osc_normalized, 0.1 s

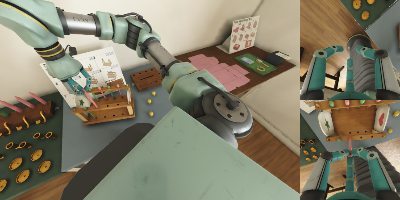R 469 -55 296, 0 0 -100, -94 -34 0, 8, tips 0 -11 145, 10 6 145, -11 7 145. L 339 368 321, 0 0 -100, 81 -58 0, 38, tips 0 27 146, 24 -14 147, -23 -14 147. Base. Head -46 54. Camera 76 -50 608, 40 -42 -81, -72 -70 0

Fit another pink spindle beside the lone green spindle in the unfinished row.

[0.000, 0.000, 0.000, 0.000, 0.000, 0.000, 0.75, 0.000, 0.000, 0.000, 0.000, 0.000, 0.000, 0.000, 0.000, 0.000, 0.000, 0.000, 0.000, 0.000, 0.000, 0.000, 0.46, 0.000, 0.000, 0.000, 0.000, 0.000, 0.000, 0.000, 0.000, 0.000, 0.000, 0.000, 0.000, 0.000, 0.000]
